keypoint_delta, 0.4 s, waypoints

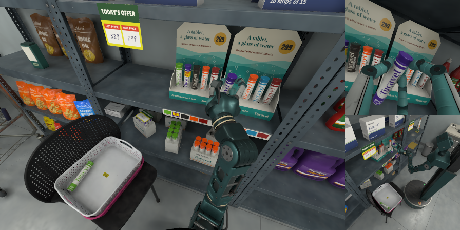R 199 273 445, 44 -13 89, 89 15 -42, 32, tips 0 -29 159, 19 11 152, -19 11 152. Base. Head 9 43. Camera 851, 0 68 74, 100 0 0

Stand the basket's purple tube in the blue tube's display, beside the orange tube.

R550502539540488481510476483t500516495i492496497m509494496
